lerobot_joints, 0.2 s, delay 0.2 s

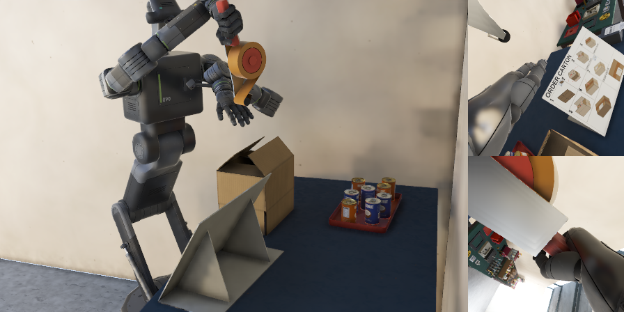R joints 109 16 -64 68 24 -98 -20, 622 -219 1451, 34 -85 -40, 93 37 -1, 0, tips 38 65 101, 20 40 66, 6 40 65, -10 36 62, -23 34 59. L joints 70 9 -61 106 29 -92 54, 483 -78 1133, 23 -9 -97, -90 35 -24, 30, tips 56 -104 74, 27 -143 97, 4 -153 102, -17 -144 98, -40 -124 84. Torso joints 378. Base. Camera 1810 -1197 1592, -73 62 -30, 66 75 -4
{"right_j1.pos": 108.7, "right_j2.pos": 16.3, "right_j3.pos": -64.2, "right_j4.pos": 68.2, "right_j5.pos": 24.2, "right_j6.pos": -98.2, "right_j7.pos": -19.7, "right_grip.pos": 0, "right_thumb_x.pos": 38.2, "right_thumb_y.pos": 65.4, "right_thumb_z.pos": 101.2, "right_index_x.pos": 20.4, "right_index_y.pos": 40.5, "right_index_z.pos": 66.1, "right_middle_x.pos": 5.6, "right_middle_y.pos": 39.7, "right_middle_z.pos": 65.2, "right_ring_x.pos": -9.8, "right_ring_y.pos": 35.6, "right_ring_z.pos": 61.8, "right_little_x.pos": -22.9, "right_little_y.pos": 34.1, "right_little_z.pos": 59.2, "left_j1.pos": 69.6, "left_j2.pos": 8.6, "left_j3.pos": -61.0, "left_j4.pos": 106.1, "left_j5.pos": 29.4, "left_j6.pos": -92.5, "left_j7.pos": 53.6, "left_grip.pos": 31, "left_thumb_x.pos": 55.9, "left_thumb_y.pos": -103.5, "left_thumb_z.pos": 73.9, "left_index_x.pos": 26.5, "left_index_y.pos": -143.4, "left_index_z.pos": 96.6, "left_middle_x.pos": 4.2, "left_middle_y.pos": -153.3, "left_middle_z.pos": 102.3, "left_ring_x.pos": -17.4, "left_ring_y.pos": -144.4, "left_ring_z.pos": 97.8, "left_little_x.pos": -40.2, "left_little_y.pos": -124.5, "left_little_z.pos": 83.5, "t1.pos": 378.4, "forward.pos": 0.0, "left.pos": 0.0, "turn_left.pos": 0.0}

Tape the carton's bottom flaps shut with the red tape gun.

{"right_j1.pos": 108.7, "right_j2.pos": 16.1, "right_j3.pos": -63.8, "right_j4.pos": 67.4, "right_j5.pos": 24.4, "right_j6.pos": -97.8, "right_j7.pos": -19.5, "right_grip.pos": 0, "right_thumb_x.pos": 34.1, "right_thumb_y.pos": 74.0, "right_thumb_z.pos": 96.3, "right_index_x.pos": 20.5, "right_index_y.pos": 44.3, "right_index_z.pos": 53.2, "right_middle_x.pos": 6.1, "right_middle_y.pos": 46.6, "right_middle_z.pos": 57.1, "right_ring_x.pos": -10.6, "right_ring_y.pos": 41.4, "right_ring_z.pos": 50.7, "right_little_x.pos": -22.3, "right_little_y.pos": 39.3, "right_little_z.pos": 44.4, "left_j1.pos": 69.6, "left_j2.pos": 8.5, "left_j3.pos": -61.1, "left_j4.pos": 105.6, "left_j5.pos": 29.4, "left_j6.pos": -92.2, "left_j7.pos": 53.4, "left_grip.pos": 31, "left_thumb_x.pos": 55.9, "left_thumb_y.pos": -103.5, "left_thumb_z.pos": 73.9, "left_index_x.pos": 26.6, "left_index_y.pos": -142.8, "left_index_z.pos": 97.3, "left_middle_x.pos": 4.3, "left_middle_y.pos": -153.1, "left_middle_z.pos": 102.5, "left_ring_x.pos": -17.5, "left_ring_y.pos": -144.6, "left_ring_z.pos": 97.6, "left_little_x.pos": -40.6, "left_little_y.pos": -124.3, "left_little_z.pos": 84.0, "t1.pos": 378.5, "forward.pos": -84.1, "left.pos": -20.3, "turn_left.pos": 13.4}
